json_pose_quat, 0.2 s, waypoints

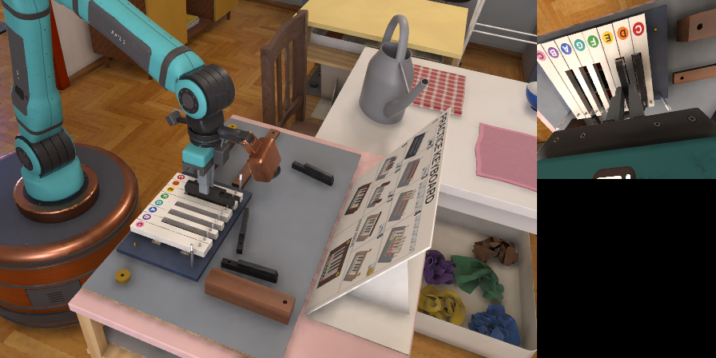R 733 -106 87, 0 0 -100, -12 99 0, 9. Camera 1153 -713 731, -32 70 -64, 88 47 8
{"arm": {"position": [0.733, -0.106, 0.087], "rotation": [0.001, 0.062, -0.998, 0.002], "gripper": 0.009}}

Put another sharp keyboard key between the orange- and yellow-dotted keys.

{"arm": {"position": [0.733, -0.107, 0.081], "gripper": 0.000}}
